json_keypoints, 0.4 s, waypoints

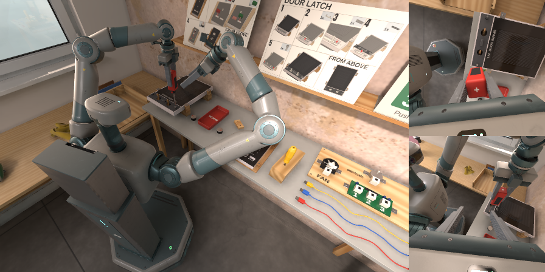R 397 -186 1212, 1 71 -70, 100 0 1, 80. L 504 -41 1116, 0 0 -100, 100 -2 0, 42. Base. Camera -307 -513 1654, 65 23 -72, 33 -94 0
{"right": {"points": [396.3, -271.7, 1296.4, 347.3, -185.9, 1211.8, 447.3, -186.2, 1212.7]}, "left": {"points": [504.5, -41.6, 1235.8, 534.9, -41.6, 1115.7, 473.2, -40.4, 1115.9]}, "base": [0.0, 0.0, 0.000]}

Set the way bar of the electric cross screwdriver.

{"right": {"points": [393.5, -275.9, 1297.5, 343.8, -191.3, 1212.2, 443.8, -191.2, 1212.7]}, "left": {"points": [504.6, -39.8, 1236.9, 530.6, -39.9, 1116.9, 478.8, -38.9, 1116.8]}, "base": [0.0, -0.1, 0.000]}
